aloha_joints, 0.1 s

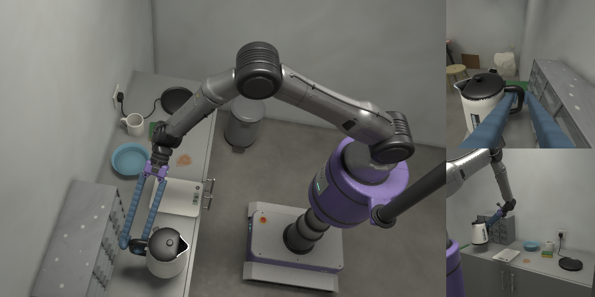R joints -5 59 93 -96 -52 33, 847 398 224, 15 80 -58, 99 -16 3, 23. Torso joints 349. Camera 650 759 1549, -5 -52 -85, -99 -11 13
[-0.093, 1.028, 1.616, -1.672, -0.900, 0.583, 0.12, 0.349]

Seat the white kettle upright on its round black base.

[-0.093, 1.030, 1.579, -1.744, -0.913, 0.698, 0.00, 0.349]
